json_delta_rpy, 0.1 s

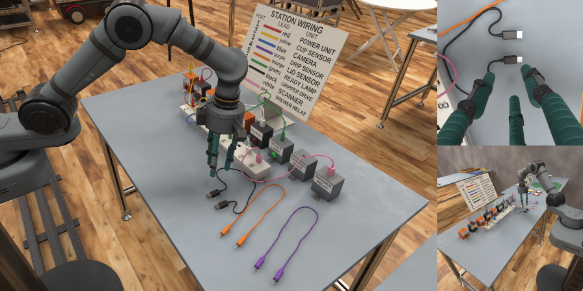R 547 -252 103, -13 1 -99, -81 -58 10, 46. Base. Camera 180 -791 694, 45 65 -62, 82 -57 0

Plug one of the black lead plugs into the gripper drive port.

{"arm": {"position": {"x": -0.3, "y": 0.3, "z": -0.9}, "grip": 0.28}}
